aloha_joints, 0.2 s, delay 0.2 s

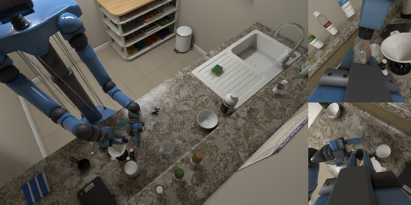R joints -18 54 69 25 -91 -21, 725 95 304, 33 55 -77, 75 -64 -14, 24. L joints 5 28 84 49 -55 -87, 765 140 227, 78 -55 -29, -59 -52 -61, 41. Torso joints 761. Base. Camera 1103 79 1215, -43 28 -86, 61 79 -4
[0.091, 0.490, 1.462, 0.851, -0.964, -1.513, 0.44, -0.317, 0.950, 1.210, 0.436, -1.592, -0.359, 0.25, 0.761, 0.000, 0.000, 0.000]

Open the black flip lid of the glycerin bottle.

[0.092, 0.489, 1.464, 0.852, -0.965, -1.514, 0.38, -0.318, 0.952, 1.214, 0.434, -1.596, -0.356, 0.20, 0.761, 0.000, 0.000, 0.000]
